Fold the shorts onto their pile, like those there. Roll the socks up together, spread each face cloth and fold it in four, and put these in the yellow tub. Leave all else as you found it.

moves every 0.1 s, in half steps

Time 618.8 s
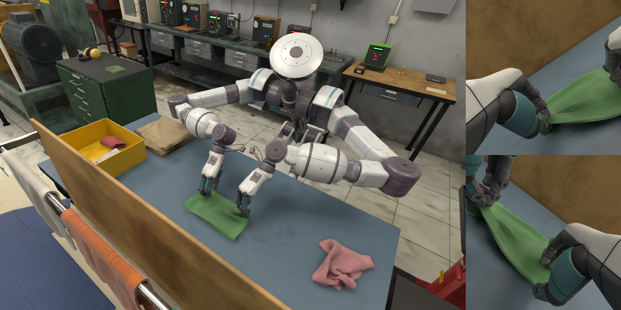C537 R487696442495599490454489412038t521529653i530587654m505588654e431657564 L520685411489598486559518579000t522445650i529433654m505433654e656640414

R499520499t500498500i500502500m500501500
R499514499
R500512500m500502500
hold
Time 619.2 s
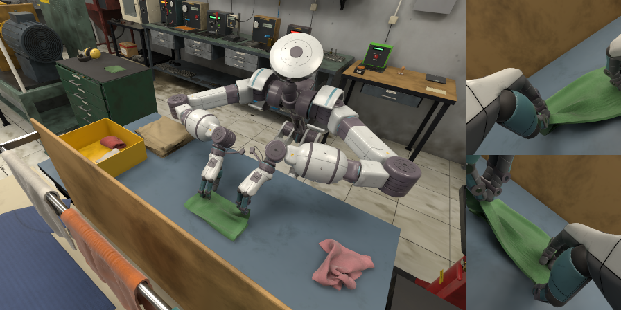C537 R487699442495599490454489412040t521528653i530588654m505588654e431657564 L520685411489598486559518579000t522445650i529433654m505433654e656640414

R500508500m501502501
hold
Rt501498501i500501501
hold
R499508501499500501500t501501500i500498500m500499500
R501510504t501505499i500496499m500498499
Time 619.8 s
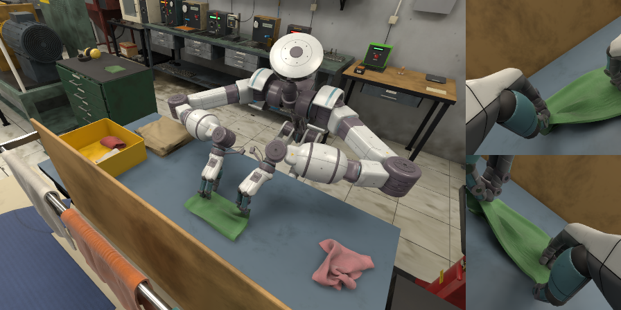C537 R487699442495599489454488412039t521529653i530588655m506588654e431657564 L520685411489598486559518579000t522445650i529433654m505433654e656640414

R503512506497500503500t501512498i500492498m500495499
R501510504t502519496i500488497m500493498
R501510504t502524493i500485496m500492498
R501508504t502518495i500487497m500492499
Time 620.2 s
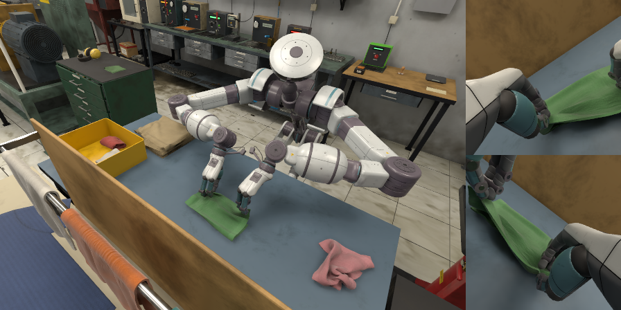C537 R487700443493599488454486412007t523550648i530575651m506580652e431658565 L520685411489598486559518579000t522445650i529433654m505433654e656640414

R503506506497500500500t501512496i500490497m500494499
R503504506t500505499i500493499m500496500
R504506507t500505499m500496500
R504506507499500501500t500503500
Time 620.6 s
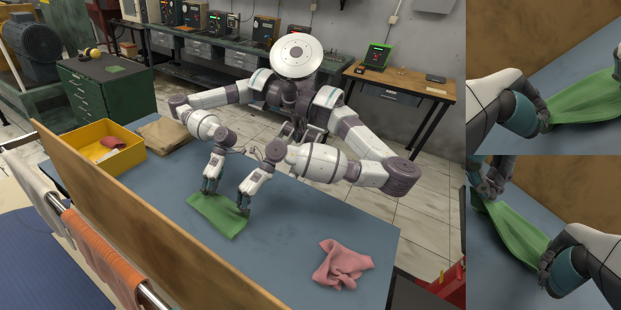C537 R488700444493599486454484412001t523553648i530572652m506576652e431659567 L520685411489598486559518579000t522445650i529433654m505433654e656640414

R504506507t500504499m500496500
R504506507499500501500t500503500i499494499
R504506507497500500500t500505499i499493499m500496500
R504508507496500501500
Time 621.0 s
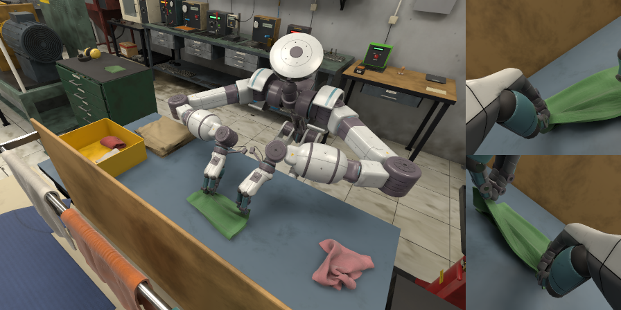C537 R488700445492598484455482413000t523552649i529572653m506574652e431659568 L520685411489598486559518579000t522445650i529433654m505433654e656640414

R503508506i500493498
R501508504t500503500i500495499
R500508503500500500500t501509497i500490497m500495499
Rt501516494i500486495m500493498
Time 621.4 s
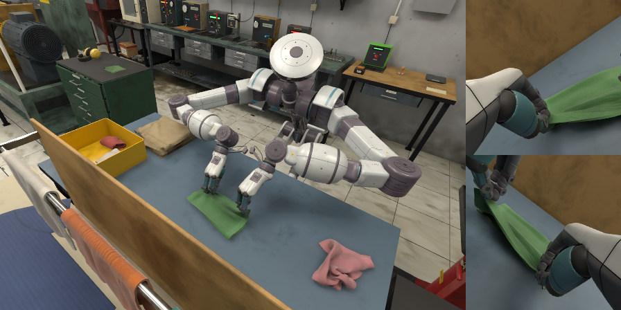C537 R489700446491598482455480413000t523552650i529571653m506572653e431660569 L520685411489598486559518579000t522445650i529433654m505433654e656640414

Rt502517493i500485494m500492498
R500508500
Rt502517493i499484494m500493498
Rm501493497
Rt502518493m501492497
hold
Ri500484493
Rt502519492i500483493m500492497
hold
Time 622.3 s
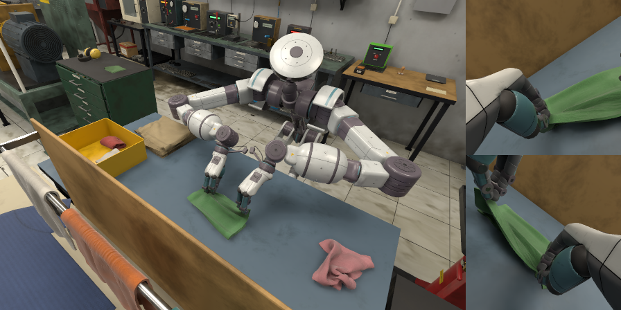C537 R489700446491598482455480413000t523554650i529570653m506570653e431660569 L520685411489598486559518579000t522445650i529433654m505433654e656640414

R500508500
R499502499i500484494m501492497
R499490496e499488496
R494478492m500494498e497480494
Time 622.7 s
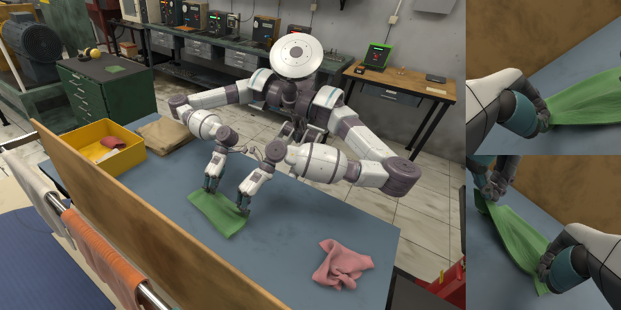C537 R488699445491598482455480413000t522557649i530567653m506565651e431659568 L520685411489598486559518579000t522445650i529433654m505433654e656640414

R493468487t503516493i499485494
R489462480501498499500t503517493m500497499
R486460475501494499500i499484493
R481462470504490499500t500492504i499500501m500503503
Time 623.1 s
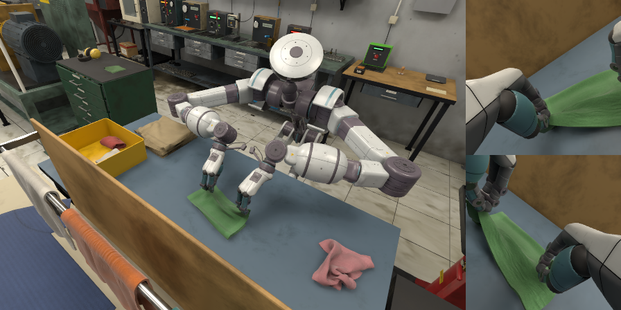C537 R486692442492598483456481412000t522557650i531568654m506564652e430655566 L520685411489598486559518579000t522445650i529433654m505433654e656640414

R479464468504486499500t500495504i499498501m500500503
R480468466504486499500t500496503i499497501m500500502
R480478469504486499500t501504499i499495498m500499499e499478493
R486486477503488497500t501512496i499490496m500496498
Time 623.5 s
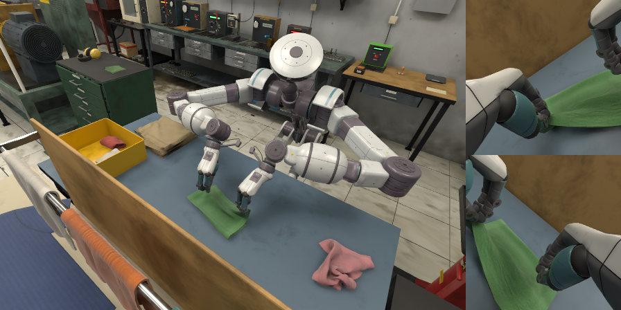C537 R483687436494599486463484408000t521552653i530567655m506564654e430651564 L520685411489598486559518579000t522445650i529433654m505433654e656640414

R490492487t501508497i500493497m500497499
Rt501503499i500496499m500499500
Rt501502499
hold
R500500500t501502499i500497499
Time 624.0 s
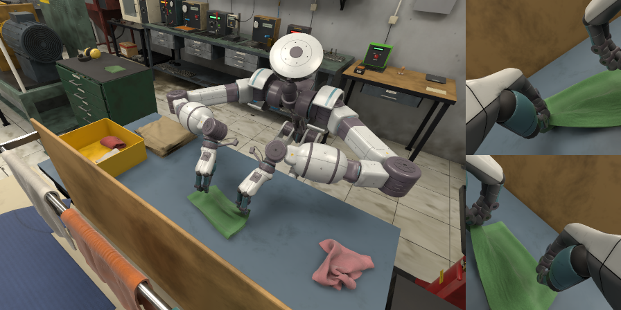C537 R481685434495599486467486407000t521552653i530566655m506563654e430650564 L520685411489598486559518579000t522445650i529433654m505433654e656640414

hold
R501500501t501502499i500498499
R504502507503502500500t500499500i500501500m500503501
R509504511504506499500t500495500i500503500m500505500
R511504517504508499500t500491500i500507500m500509500
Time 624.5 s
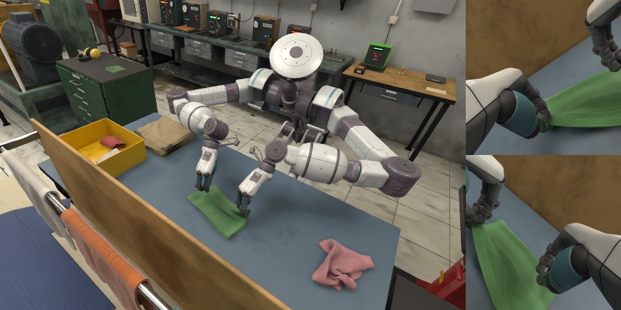C537 R482686435496599488465487407000t521550653i530568655m506566654e430650564 L520685411489598486559518579000t522445650i529433654m505433654e656640414

R514506520504508499500t500495500i500503500m500504500
R513508521504508499500t501495501i500504500m500505501
R514510520504508499500
R513512518504508499500t500494500i500506500m500506500
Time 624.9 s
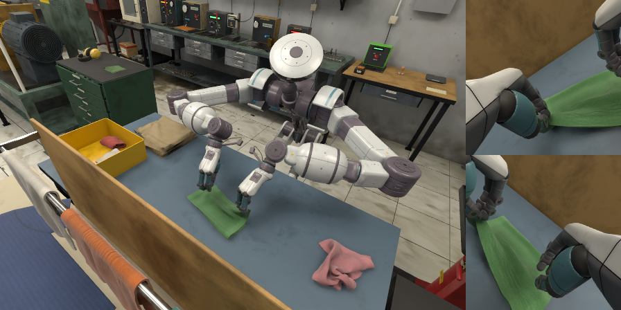C537 R485687440496599491459490409011t521542653i530573655m506573655e430651564 L520685411489598486559518579000t522445650i529433654m505433654e656640414

R513514518504508499500t500498500i500503500m500503500
R510514515504506499500t500495500i500505500m500505500
R509514514504506499500t500498500i500502500m500502500
R507514510t500495500i500504500m500505500
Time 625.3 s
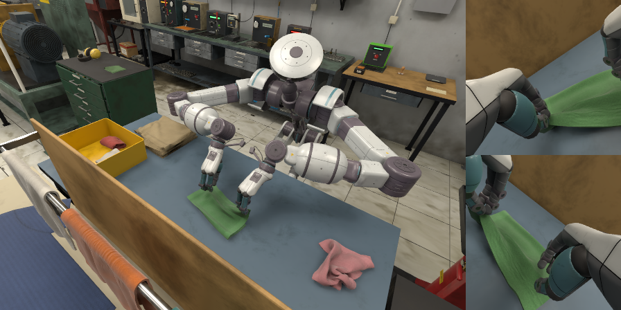C537 R487690443497600493455493411020t521538653i530578655m506578654e431652563 L520685411489598486559518579000t522445650i529433654m505433654e656640414

R506516508503504500500t500498500i500502500m500502500e501498496
R503518506t500495500i500505500m500505500
R503518503t500498500i500502500m500502500
R501518501t500495500i500505500m500505500
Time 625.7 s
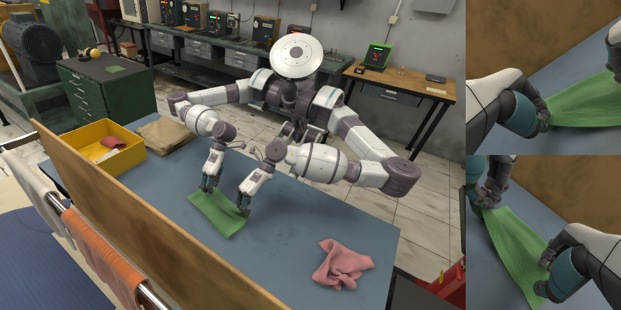C537 R488693444497600494454493411028t521534653i530582655m506583655e431653563 L520685411489598486559518579000t522445650i529433654m505433654e656640414

R501520501t500493500i500507500m500507500
R500524500t500493500i500507500m500507500
R500526500
R500522500
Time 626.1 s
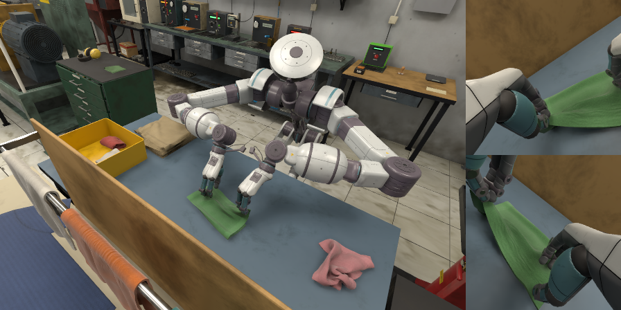C537 R488698444497600494454493411043t521527653i530590655m506590655e431655563 L520685411489598486559518579000t522445650i529433654m505433654e656640414

R500518500
R500514500
Rt501499500
R500510500
R499510499501500499500
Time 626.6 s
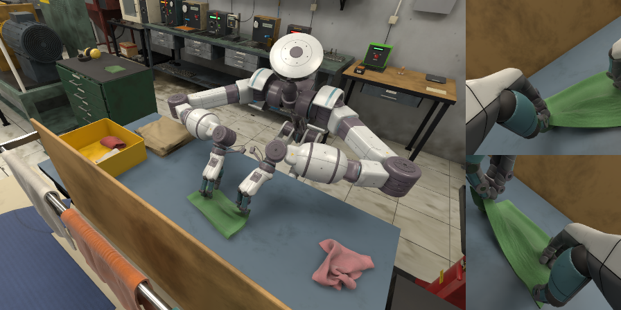C537 R488699444497600494454493412043t521526653i530590654m506590654e431657564 L520685411489598486559518579000t522445650i529433654m505433654e656640414

Ri499501500
Rt501499500m500502501
R500510500t501501500i500499500m500500501
R500512500499500501500t501503500i500498500
R499512499496500501500t501510499i500494499m500498500
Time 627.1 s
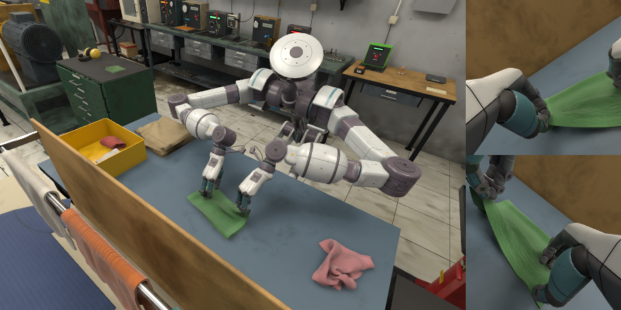C537 R488699444496600493454492412042t521527653i530589654m506589654e431657564 L520685411489598486559518579000t522445650i529433654m505433654e656640414

R497514497496500501500t502519497i500488498m500495499
R496514496t502526493i500483496m500491498
R497512494t502521494i500485496m500491498
R499510496500500500500t501511497m500493499
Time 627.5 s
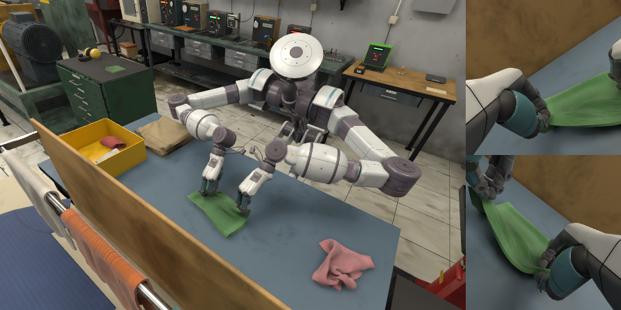C537 R487700443495599491454490412007t523551648i530575651m506580652e431658564 L520685411489598486559518579000t522445650i529433654m505433654e656640414

R499508499t500503500i500495500
R497508497500500500500t500502500i500496500m501497501
R497508497500500500500t500502500e500496500
R497510494499500501500m500497501
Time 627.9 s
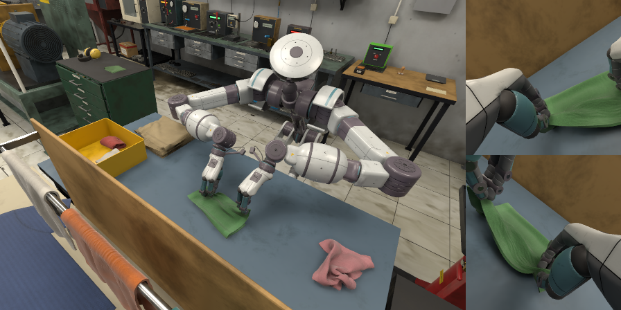C537 R487700442495599490454489412005t523550649i530573652m506577652e431657564 L520685411489598486559518579000t522445650i529433654m505433654e656640414

Rt499501501i500497500
R497510494499500501500t499504499i500496499m500497500
Rt500507498i500494499m500497500
R496510496497500500500t500511497i499492498m500496500
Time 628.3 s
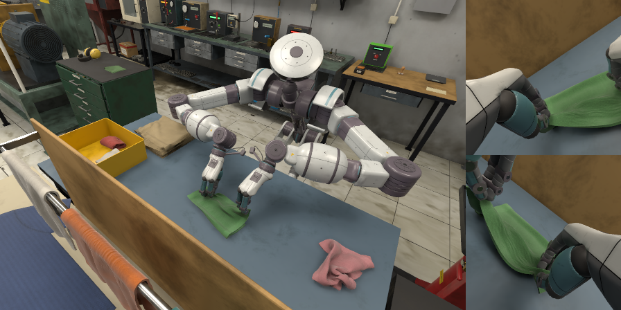C537 R487700442493599489454487412004t523549650i530572653m506575652e431657564 L520685411489598486559518579000t522445650i529433654m505433654e656640414

R497510497t501515495i499489497m500494499
Rt501517494i500487496m501494498
Rt501519493i500486495m501493498
Ri500485494
Rt501520492m500492497
Rm500492497
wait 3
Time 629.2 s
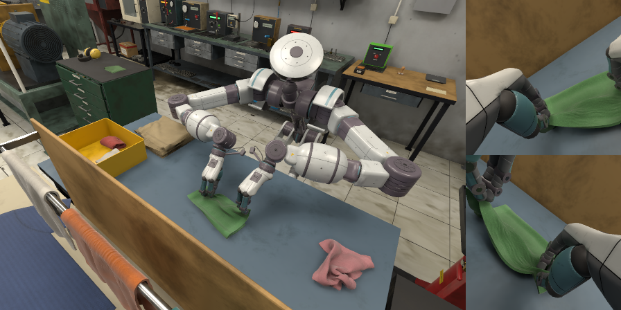C537 R487700441493599487454486412002t523550651i530572653m505573653e431657565 L520685411489598486559518579000t522445650i529433654m505433654e656640414

R497502497
R494490497 L497500497
R490474496 L493498496
R489460494i499484494 L490494493
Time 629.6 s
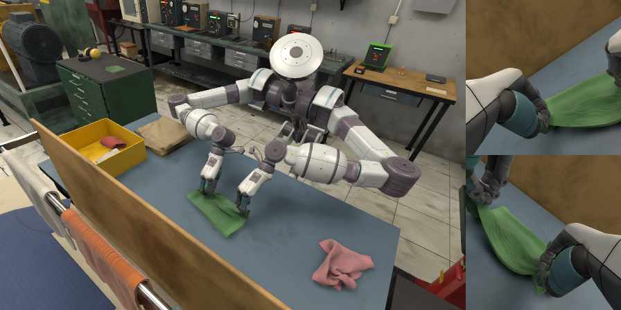C537 R485696441494599488454486412002t524550651i530572653m506572653e431656564 L520685410489598486559518579000t522445650i529433654m505433654e655640414

R487448493501500499500t501521492e496468496 L487488493501502499500
R486446492504498499500m501493497e496462493 L484486490504504496500
R479442487510496496500 L479480482511510491500
R474446483515494493500t501521491i499483493m501492497 L474476475517514486500
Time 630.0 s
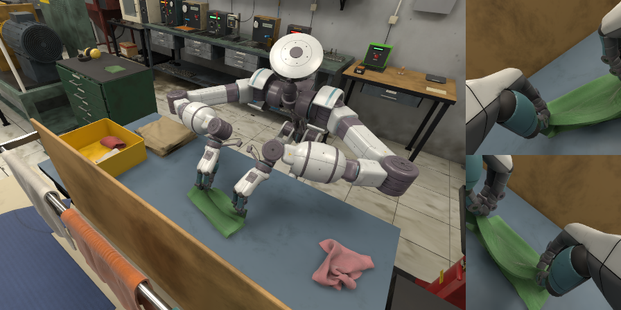C537 R482686439496600492456491411002t524550651i530572654m506572653e430650563 L516681408493599491563511577000t522445650i529433654m505433654e652639413

R473448482517494491500 L471470469518520484500
R472454480513494493500 L467472471515522487500
R470458476507494496500m500492497 L467474468508522494500e473484496
R469464475e503476489 L464476468503522500500e477486497
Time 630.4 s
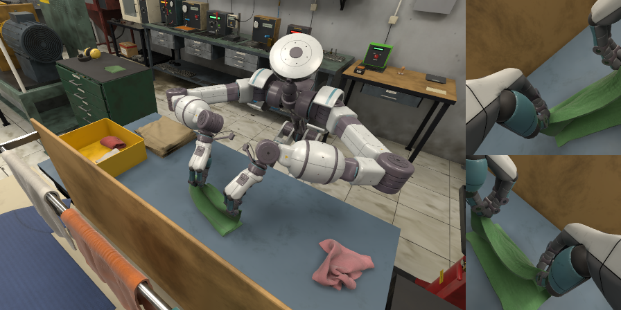C537 R477678436500600500459500409002t524550651i530572654m506572653e431644560 L511677403500600500573500569000t522445650i529433654m505433654e645634412

R470472473500498500500t501522491 L467480468501520501500
R472478475 L471484472500516500500
R477490480 L479492479499512501500
R483492486i499482494 L483494483499508501500
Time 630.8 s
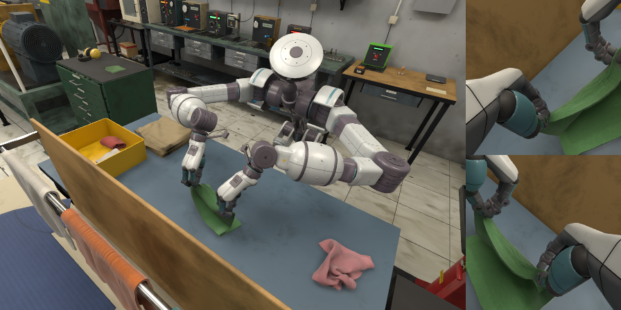C537 R471673430500600500459500409002t524550651i530572654m506572654e431642558 L504673397500600500581500559000t522445650i529433654m505433654e641633412

R493496493
Rm500492497
R500500500500498500500t501523491i499482493m500491497
Rt501524490
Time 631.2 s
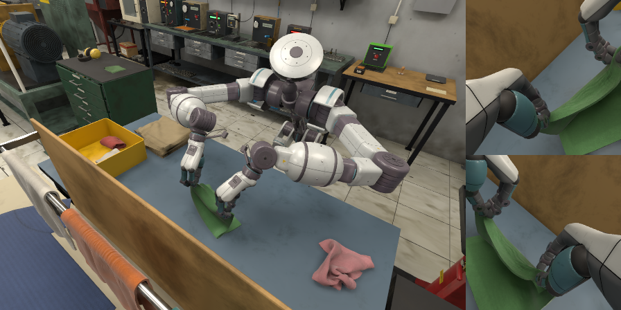C537 R470673430500600500460500408002t524549652i530571654m505571654e432641557 L504673396500600500581500558000t522445650i529433654m505433654e640633412

R500500500
Rt501525490m501491496
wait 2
Ri499481493
L499500499
R496504499i499481492 L491496497
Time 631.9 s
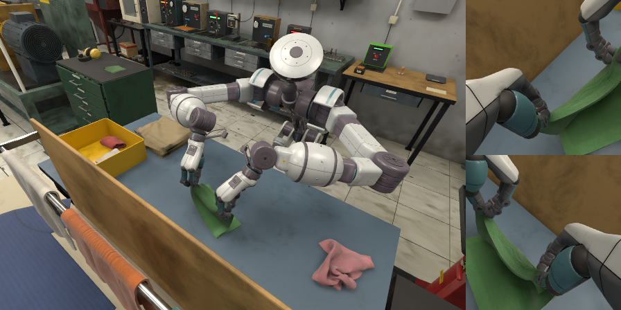C537 R470673430500600500460500408002t523549652i529571655m505570654e432642557 L504673396500600500581500558000t522445650i529433654m505433654e640633412

R490508499t502526489i500481492 L483494494
R484514499 L473490493
R482516499 L466488492
R477518497 L462488488
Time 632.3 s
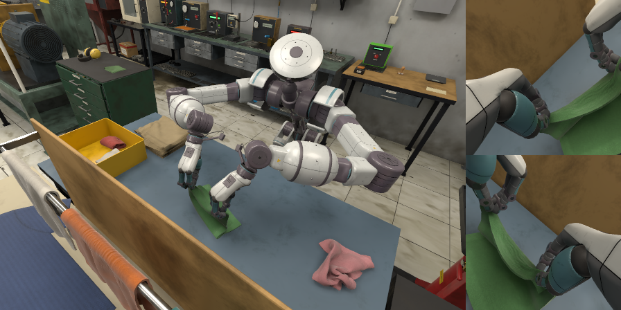C537 R467676429500600500460500408002t524549652i530571655m505570654e431643558 L498671395500600500581500558000t522445650i529433654m505433654e635633411

R477518497 L459490488e456490499
R476520496 L459494485500502500500e460490500
R476520496 L457496486499504501500
R474518495499504501500 L459500485499508501500
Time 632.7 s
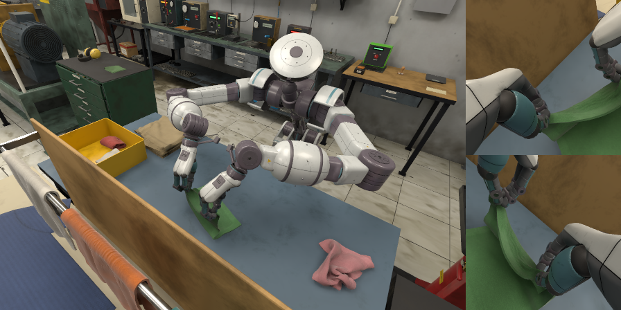C537 R463679429500600500460500408002t524549652i530571655m505570654e431645560 L491669392500600501582500557000t522445650i529433654m505433654e627631411

R476520496 L459502485499512501500
R479516496500504500500 L465502485500514500500
R482514496500504500500 L470502488500514500500
R489508497 L477502492499512501500
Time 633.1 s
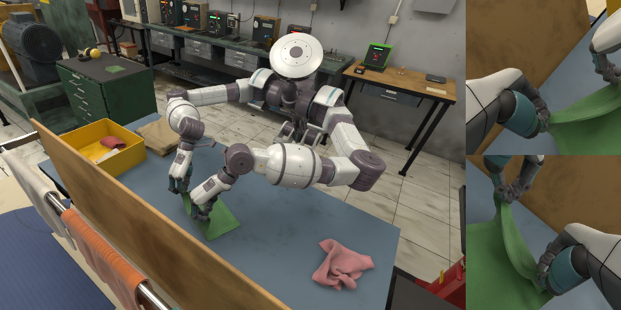C537 R458683428500600500457500410002t524549652i531571655m505570654e431646560 L483670389500600500587500549000t522445650i529433654m505434654e620632412

R493506499 L484500493499508501500
hold
L499500499
hold
hold
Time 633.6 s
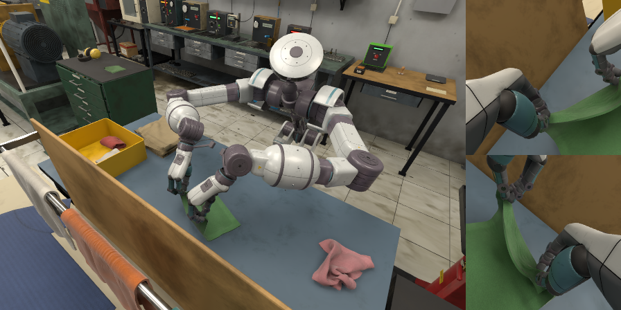C537 R458683428500600500457500410002t524549652i531571655m505570654e431647560 L481670388500600500589500546000t522445650i529433654m505434654e618633412

L501500501
R503502503e499494501 L509502508
R506506506 L519502515500502500500
R513508510 L530504521e531498497
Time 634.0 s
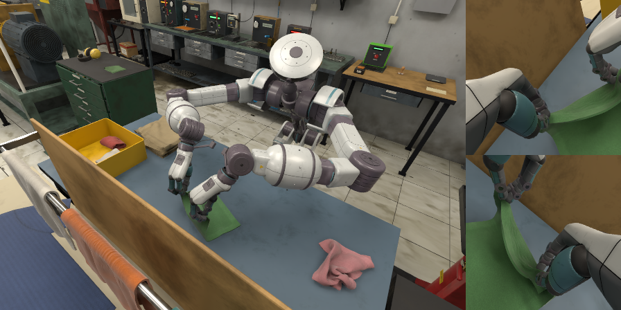C537 R459684428500600500457500410002t524549652i531571655m505570654e431646561 L484670390500600500589500546000t522445650i529433654m505434654e620633412

R517508511 L538506524e544496498
R520510514 L544512529
R521512515 L546514531
R523518517 L547522532
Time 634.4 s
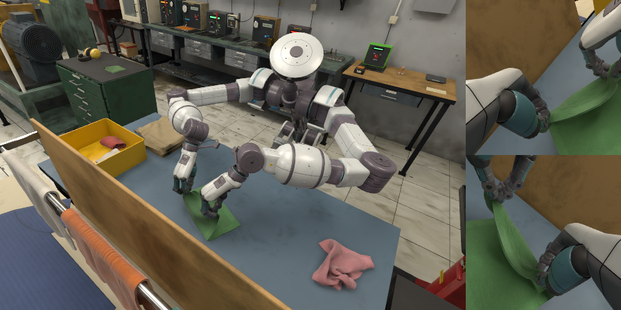C537 R463686431500600500457500410002t524549652i531571655m505570654e431647562 L493673396499600499589501546000t522445650i529433654m505434654e629634411

R523518517 L543524531
R524518518 L543530531
R524516518 L540534528e542510502
R523516517501500499500 L537540525e540510502
